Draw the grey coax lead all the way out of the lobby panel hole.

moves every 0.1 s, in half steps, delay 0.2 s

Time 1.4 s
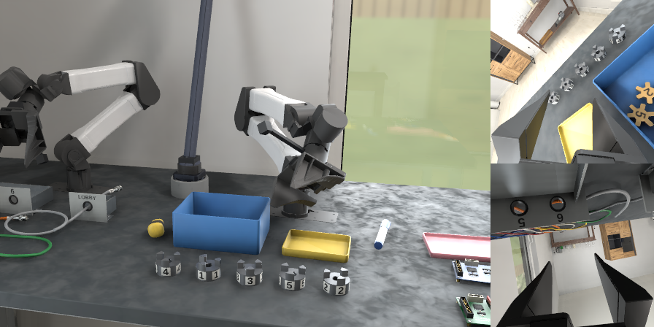C515 R366581527499546411600494496075 L517583480468554422451561563075

hold
L489494501500506497500
L472484500501518493497
L448468502501534486500
L422452502502552478496
L404436498497564472500
L390430499493572467495
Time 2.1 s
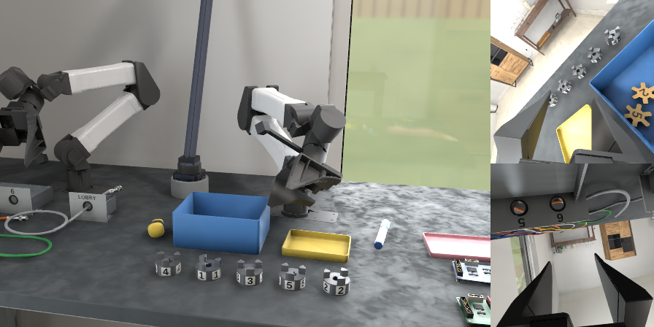C515 R366581527499546411600494496075 L514583481464556425455560566072

L383442506490576464500
L378452512489576463494
L375464518484576462500
L371470527480578464495
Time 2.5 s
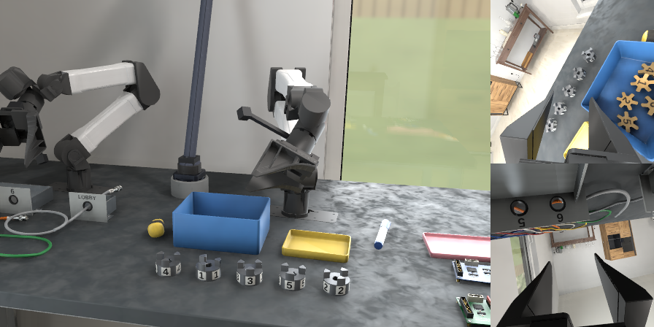C515 R366581527499546411600494496075 L502575482449560438480562576063

L364480535478578464500
L359488546475580467497
L357492557470580471500
L358496568469580475500
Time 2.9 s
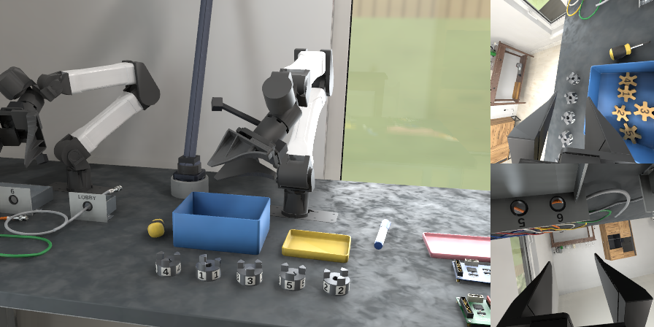C515 R366581527499546411600494496075 L482571488437567461523564574052

L362502577466578478500
L370510583467574481497
L376518591467572484500
L386522598467570487500
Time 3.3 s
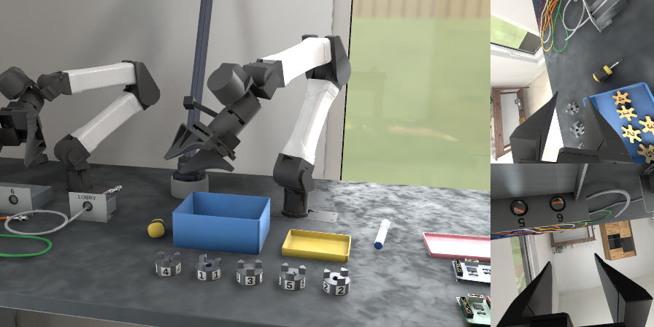C515 R366581527499546411600494496075 L463572499435573481556563553049

L392526606468568489500
L397528612468566492500
L402530619468566495500
L410534625468564498500
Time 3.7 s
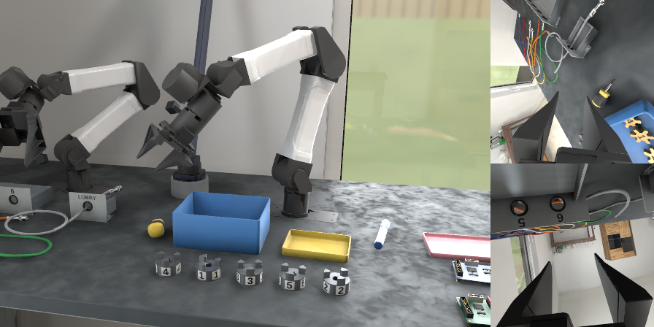C515 R366581527499546411600494496075 L448576514437578496575561525046

L416536627470562499500
L426538628472558500500
L436534615473552502500
L447530596476542504500
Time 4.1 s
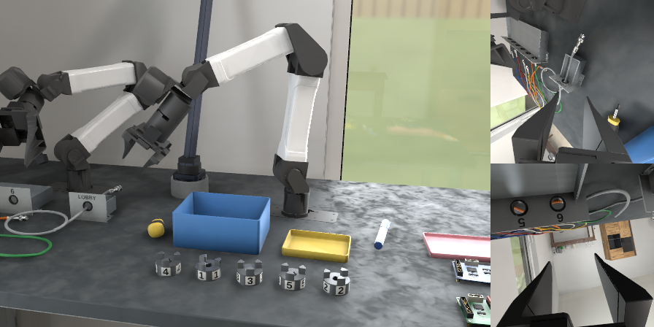C515 R366581527499546411600494496075 L438581530441581505581559499046

L458520566481530505500
hold
L473500514
hold
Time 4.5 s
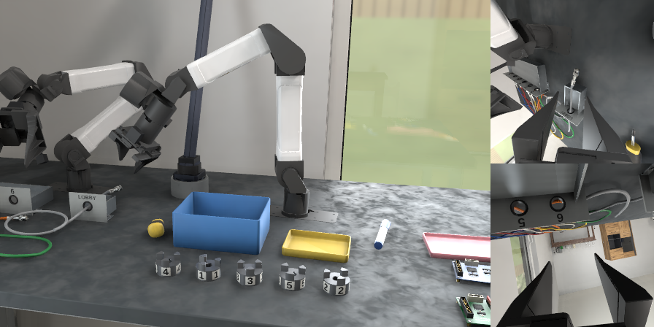C515 R366581527499546411600494496075 L432587548446583512578555472046

L477490497494502508486
L474500497497502507500
L467518497497504507500
L457538496499506507500
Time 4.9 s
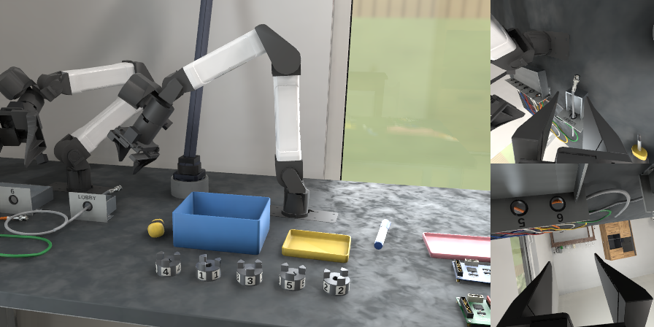C515 R366581527499546411600494496075 L431588550446583512577555468046

L448560497499506507500
L449570500501508508500
L450570501
L456564503504508508500
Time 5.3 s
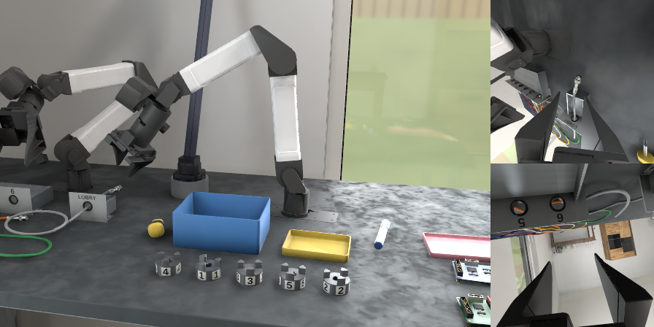C515 R366581527499546411600494496075 L428591550446583512577555467032

L463558504
L473548504
L482536503
L490524502502504504500
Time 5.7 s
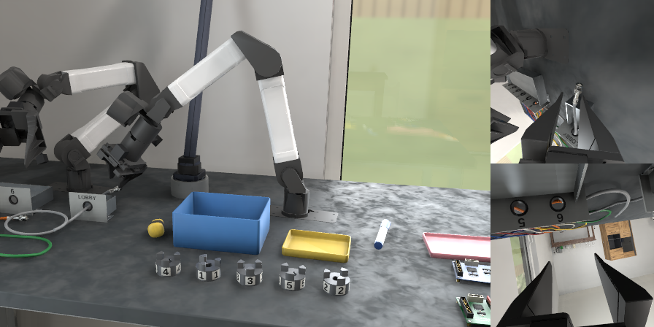C515 R366581527499546411600494496075 L422600550444582513575557465032

L494516501502504504468
hold
L502516501
hold
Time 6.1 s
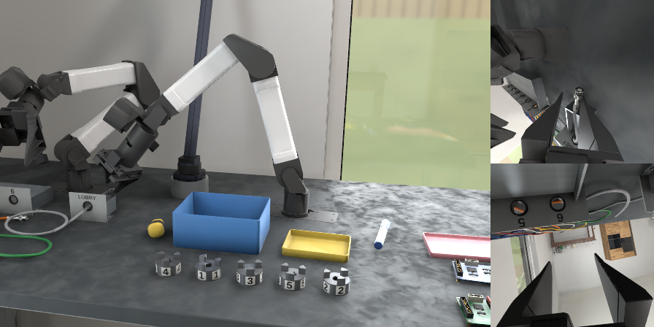C515 R366581527499546411600494496075 L420602551443581514574558465032

hold
L503516500501502498500
hold
hold
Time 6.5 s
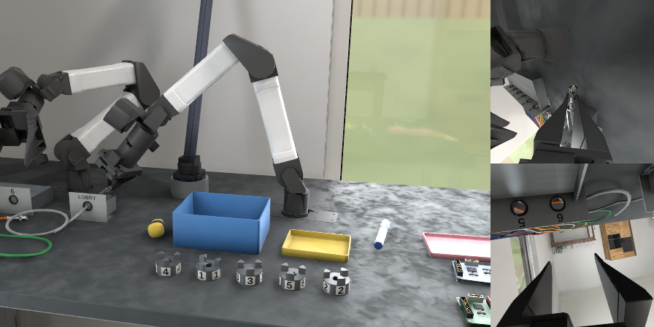C515 R366581527499546411600494496075 L420602551442580515573559465013

hold
hold
hold
hold
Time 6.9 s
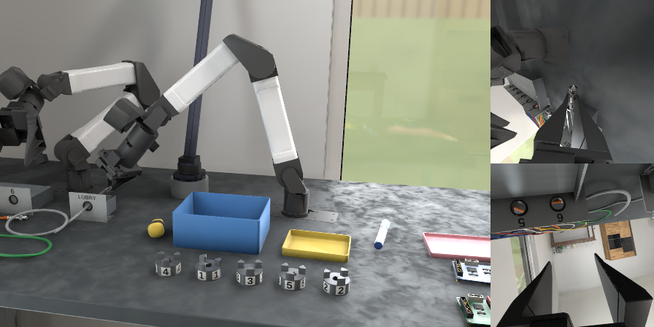C515 R366581527499546411600494496075 L420602551442580515573559465013

hold
hold
L503516500501502498515
hold
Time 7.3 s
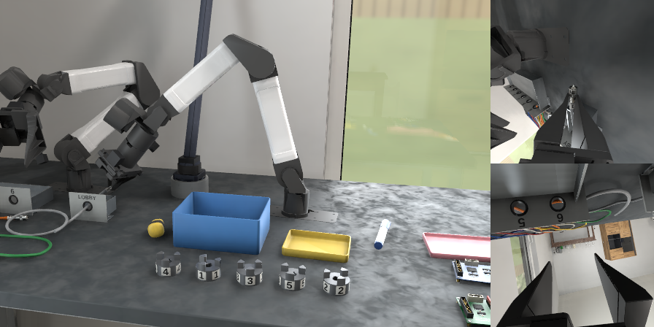C515 R366581527499546411600494496075 L420602551442580515573559465013

hold
hold
L501516498
L497522495
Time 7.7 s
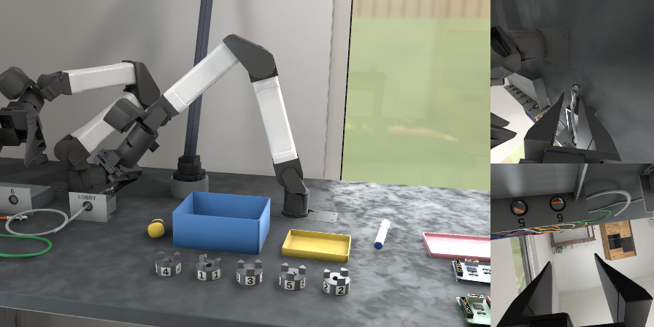C515 R366581527499546411600494496075 L420602551442580515573559465028

L492528491500502500500
hold
L492526491
hold
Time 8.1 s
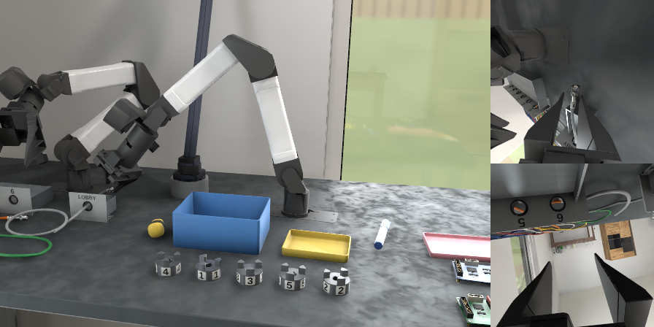C515 R366581527499546411600494496075 L419603551442580515573559465028

hold
hold
L497512498502502501472
hold
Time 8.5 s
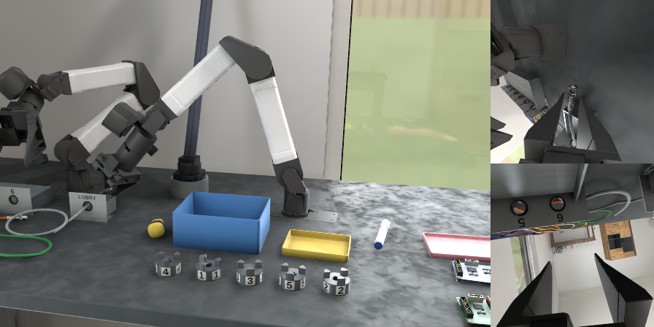C515 R366581527499546411600494496075 L419605550442581514573558464028

L500512497
hold
hold
hold
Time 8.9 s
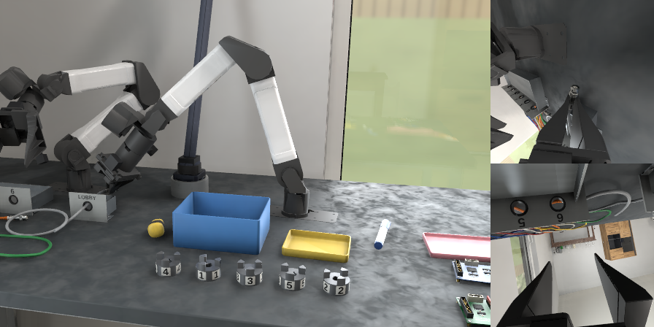C515 R366581527499546411600494496075 L419604550442580514573559464009

hold
hold
hold
hold
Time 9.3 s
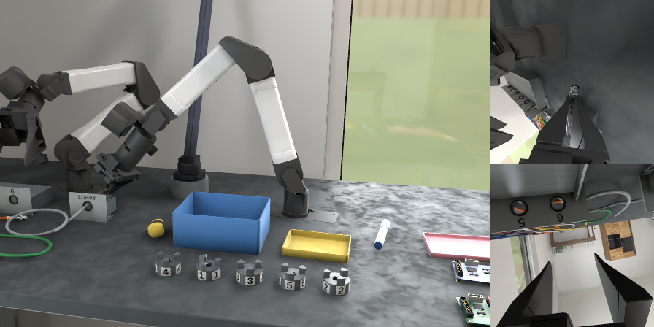C515 R366581527499546411600494496075 L419604550442580515573559464009

hold
hold
hold
hold
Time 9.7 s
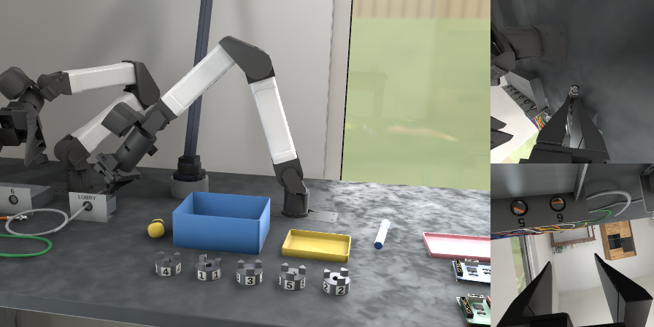C515 R366581527499546411600494496075 L419604550442580515573559464009

hold
hold
hold
hold
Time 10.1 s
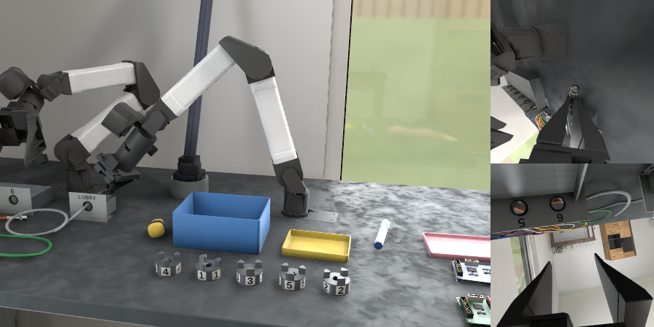C515 R366581527499546411600494496075 L419604550442580515573559464009

hold
hold
hold
hold
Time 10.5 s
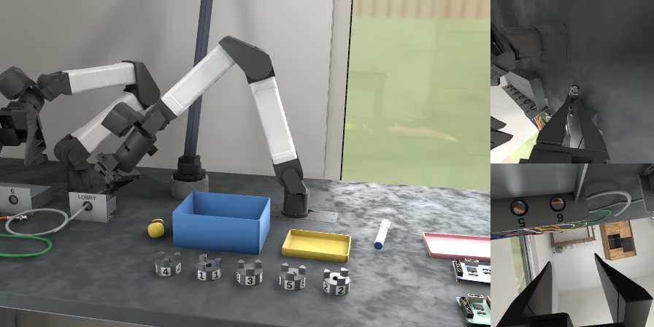C515 R366581527499546411600494496075 L419604550442580515573559464009

hold
hold
hold
hold
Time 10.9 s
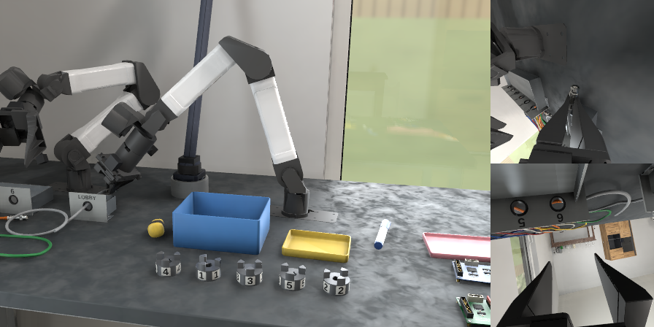C515 R366581527499546411600494496075 L419604550442580515573559464009

hold
hold
hold
hold
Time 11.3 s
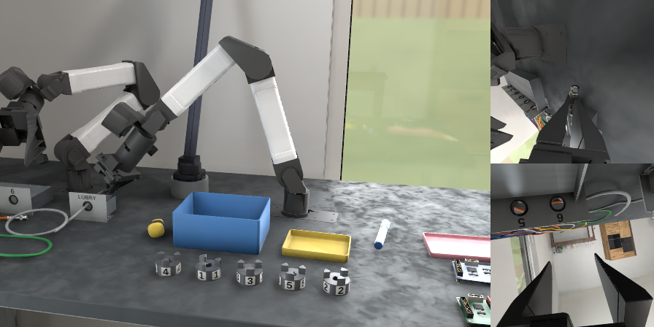C515 R366581527499546411600494496075 L419604550442580515573559464009

hold
hold
hold
hold
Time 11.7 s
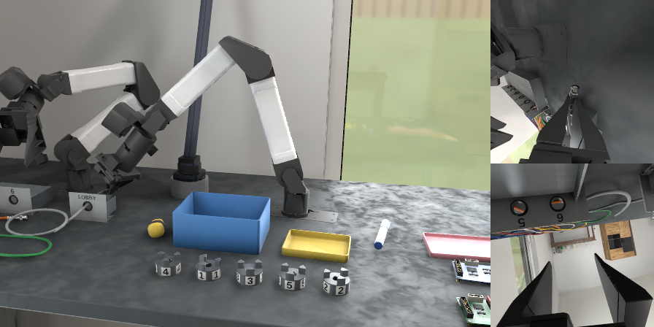C515 R366581527499546411600494496075 L419604550442580515573559464009

hold
hold
hold
hold
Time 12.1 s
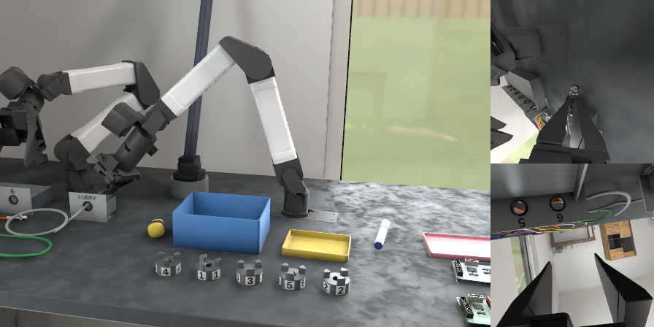C515 R366581527499546411600494496075 L419604550442580515573559464009

hold
hold
hold
hold
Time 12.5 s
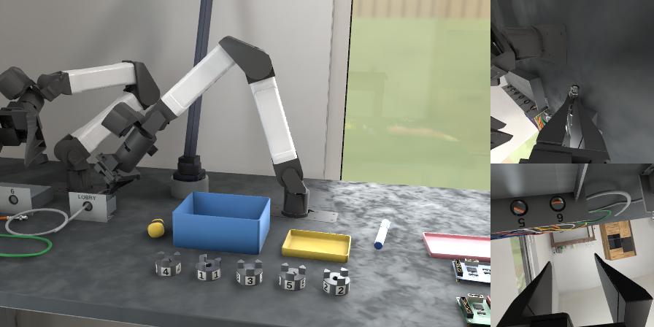C515 R366581527499546411600494496075 L419604550442580515573559464009

hold
hold
hold
hold
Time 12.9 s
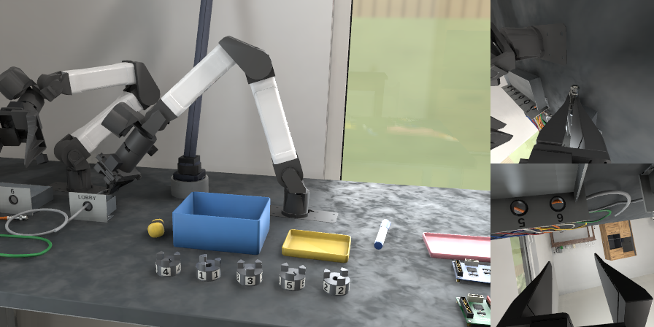C515 R366581527499546411600494496075 L419604550442580515573559464009

hold
hold
hold
hold
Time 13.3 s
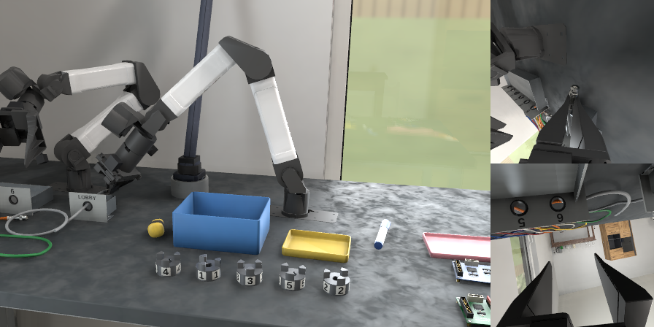C515 R366581527499546411600494496075 L419604550442580515573559464009

hold
hold
hold
hold
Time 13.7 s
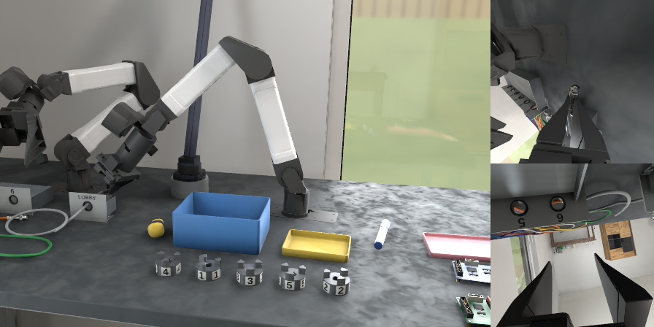C515 R366581527499546411600494496075 L419605550442580515573559464009

hold
hold
hold
hold
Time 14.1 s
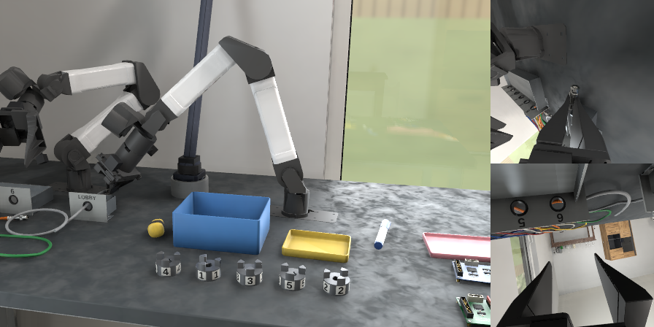C515 R366581527499546411600494496075 L419605550442580515573559464009

hold
hold
hold
hold
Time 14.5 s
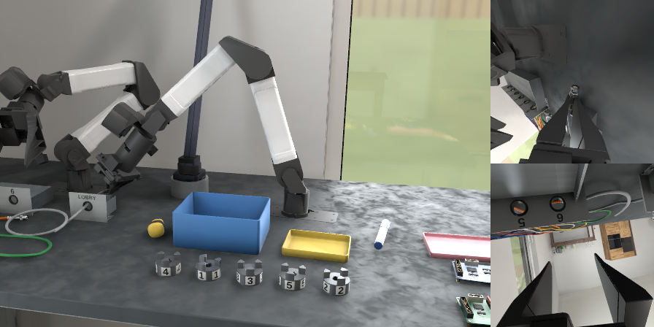C515 R366581527499546411600494496075 L419605550442580515573559464009

hold
hold
hold
hold
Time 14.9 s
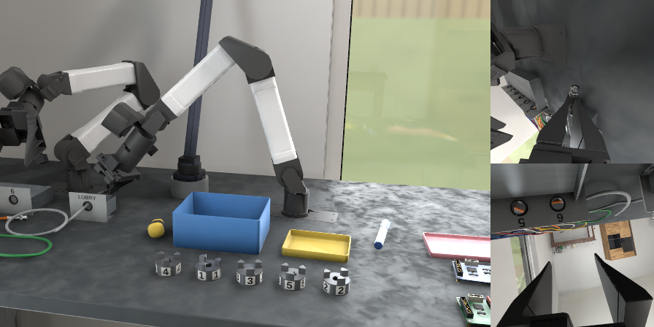C515 R366581527499546411600494496075 L419605550442580515573559464009

hold
hold
hold
hold
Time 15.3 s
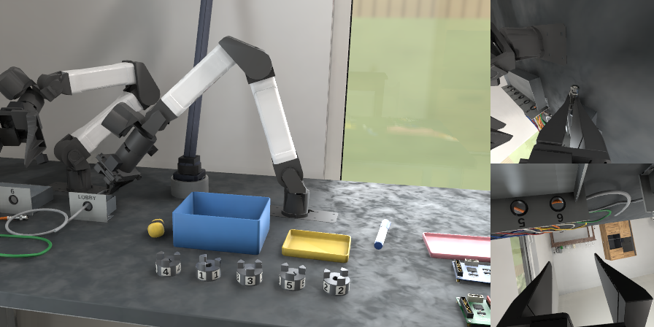C515 R366581527499546411600494496075 L419605550442580515573559464009

hold
L513498490501504498500
L529484483504506495500
L554464471505512494500
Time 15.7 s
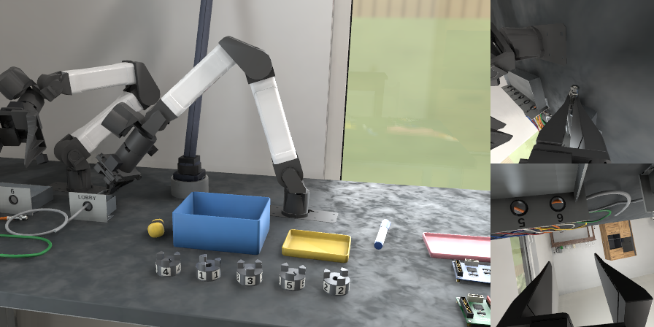C515 R366581527499546411600494496075 L419605550442580515573559464009

L584442462506516492500
L617420460501522493500
L638406465494528495500
L652414473481532495500
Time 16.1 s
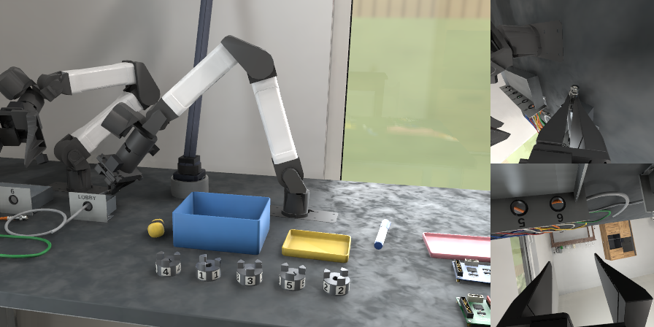C515 R366581527499546411600494496075 L421603547444581517573558464009

L658432478468536495500
L657456477457536493500
L652476470447534493500
L645490457439530490500
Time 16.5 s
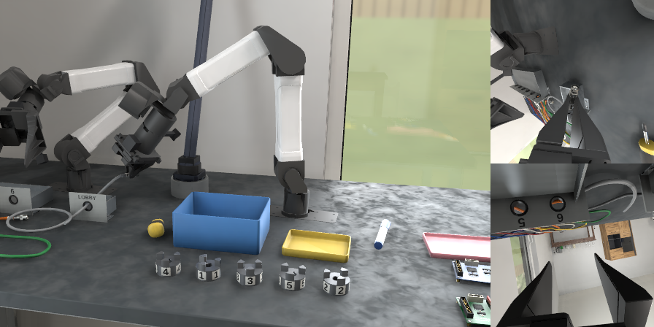C515 R366581527499546411600494496075 L436590542444581519568558454009

L641496452435528489500
L641494436433526485500
L644494426434524480500
L656492414437522473500
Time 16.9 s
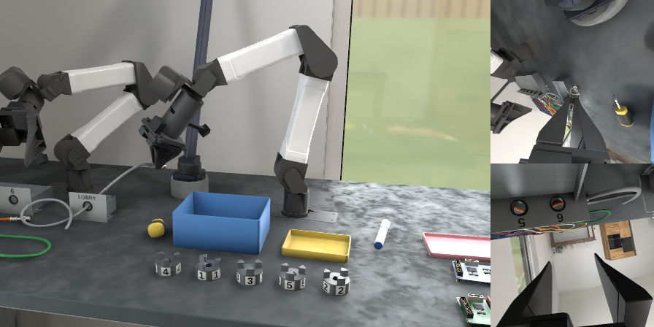C515 R366581527499546411600494496075 L453585539445583509560547435009

L671490408445520463500
L685484407455518457500
L696478408464514448500
L705476413474514443500
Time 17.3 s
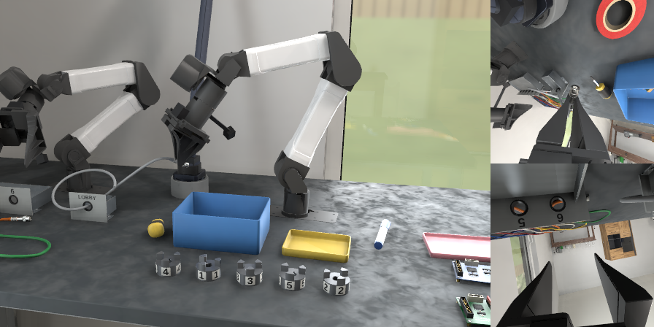C515 R366581527499546411600494496075 L467581531446584493554528421009

L711470418479516443500
L714468415478520441500
L722472414476522437500
L730476415473524432500
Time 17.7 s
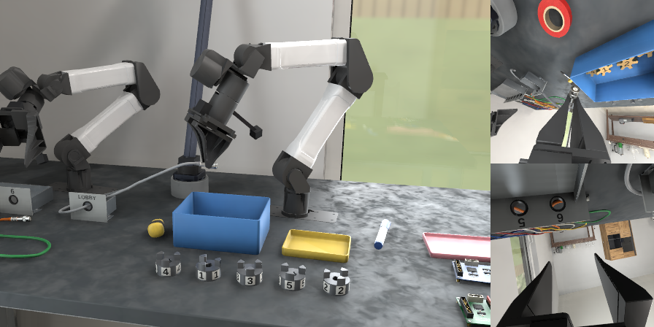C515 R366581527499546411600494496075 L484579518456588484554512416009

L735476421474526430500
L741472432472522429500
L749468445473518428500
L751468471478512426500
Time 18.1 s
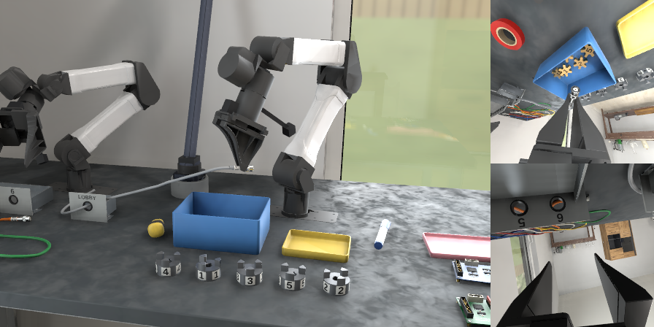C515 R366581527499546411600494496075 L503576506466592480550499413009

L750470492482506424500
L740476517486498425500
L727484536491490428500
L716504557497482431500
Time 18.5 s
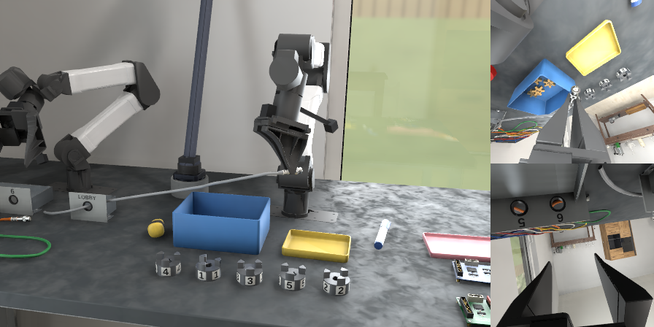C515 R366581527499546411600494496075 L525576501478594475548488413009

L700528573504474437500
L680550585508468445500
L660562585506464454500
L641576580500462462500
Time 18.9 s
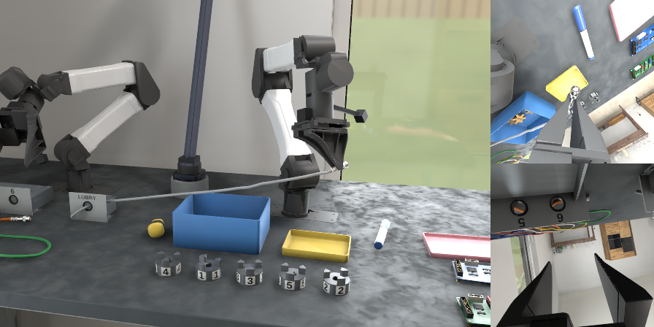C515 R366581527499546411600494496075 L553576509503596472556475421009

L625590572496462466500
L601602566492468475500
L581608552486472479500
L565596537482480481500
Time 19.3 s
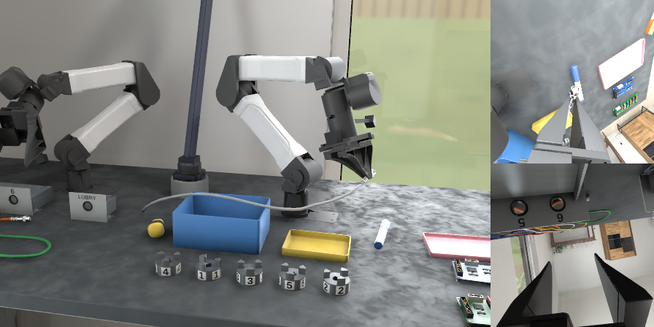C515 R366581527499546411600494496075 L570587523522595479570469435009

L557582522481486482500
L547566512481492482500
L541552507484494482500
L533534501
